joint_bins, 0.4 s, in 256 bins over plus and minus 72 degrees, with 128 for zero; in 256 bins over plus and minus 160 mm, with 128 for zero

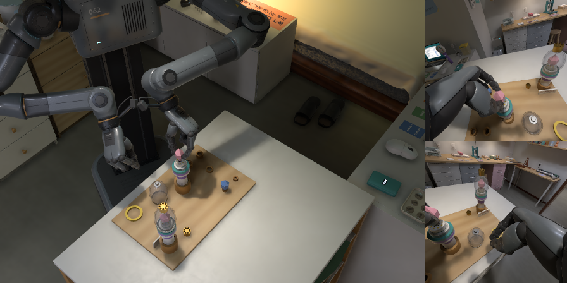R joints 18 56 -57 135 4 -80 118, 467 -114 143, 18 38 -91, 83 -55 -6, 0, tips 16 40 123, 24 50 125, 6 44 69, -13 41 61. L joints 63 44 -65 113 -146 95 -55, 517 16 187, 23 -28 -93, -74 -67 2, 9, tips 17 -29 123, 25 -64 124, 6 -45 64, -14 -43 56. Torso joints 700. Camera 1371 -289 1279, -59 28 -76, 45 89 -1

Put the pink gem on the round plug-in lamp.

128 128 128 128 128 128 128 0 128 128 128 128 128 128 128 128 128 128 128 128 129 128 126 127 128 127 129 0 128 128 128 128 128 128 128 128 128 128 128 128 128
